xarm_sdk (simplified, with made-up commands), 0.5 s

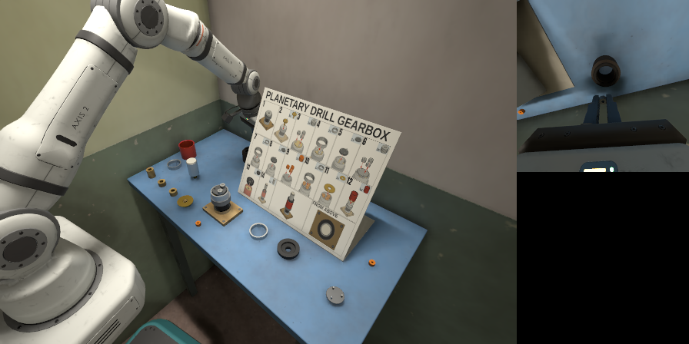R 722 -59 76, 18 -8 -98, 40 92 0, 12. Base. Camera 35 -482 593, 66 42 -63, 51 -86 -3
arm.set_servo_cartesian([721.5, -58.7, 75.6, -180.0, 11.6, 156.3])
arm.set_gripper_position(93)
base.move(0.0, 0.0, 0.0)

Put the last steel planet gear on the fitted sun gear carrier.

arm.set_servo_cartesian([619.0, -32.5, 118.4, -180.1, 11.7, 144.7])
arm.set_gripper_position(67)
base.move(0.2, 0.0, 0.0)
